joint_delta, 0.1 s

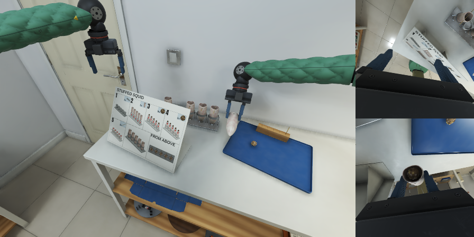R joints 105 47 -117 96 127 -88 -120, 726 -262 180, -49 17 -85, -34 -94 0, 44. L joints 105 51 -93 97 -80 97 -133, 805 298 375, 0 0 -100, 0 -100 0, 110. Torso joints 731. Base. Camera 151 0 641, 77 0 -63, 0 -100 0

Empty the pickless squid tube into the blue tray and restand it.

R522477505515439547542490 B500500500
